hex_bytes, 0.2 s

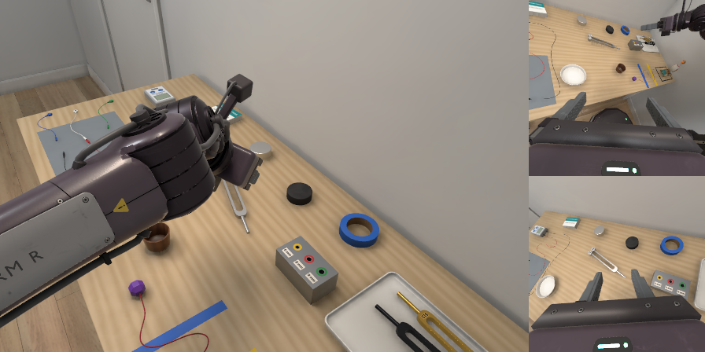R -40 372 476, 21 73 65, 88 15 -45, 52. L -486 318 563, 75 64 -16, 15 -40 -90, 110. Camera 569, 1 63 78, 100 -1 0

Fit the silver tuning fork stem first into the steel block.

7937F39967F872D658C8C803802804800800800000
